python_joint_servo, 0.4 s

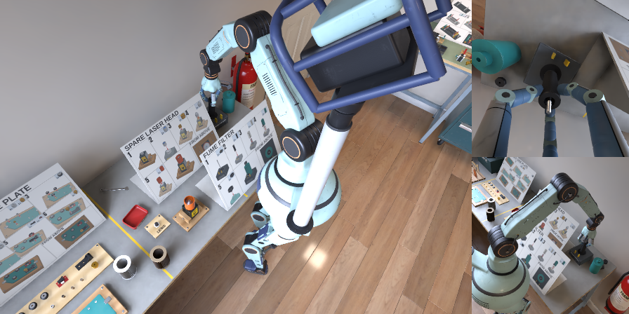R joints 36 41 95 3 40 -98, 436 -321 157, 1 -2 -100, 49 87 -2, 27, tips 0 -22 146, 18 10 146, -19 10 146. Torso joints 318. Base. Camera 72 664 1121, 13 -58 -80, -95 -29 6
arm.servo_j([0.621, 0.717, 1.654, 0.047, 0.693, -1.716])
arm.gripper.move(0.027)
arm.move_thumb(0.000, -0.022, 0.146)
arm.move_index(0.018, 0.010, 0.146)
arm.move_middle(-0.019, 0.010, 0.146)
torso.move(0.318)
base.move(0.000, 0.000, 0.000)

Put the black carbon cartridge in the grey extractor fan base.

arm.servo_j([0.620, 0.736, 1.656, 0.048, 0.670, -1.716])
arm.gripper.move(0.012)
arm.move_thumb(0.000, -0.018, 0.144)
arm.move_index(0.014, 0.007, 0.144)
arm.move_middle(-0.015, 0.007, 0.144)
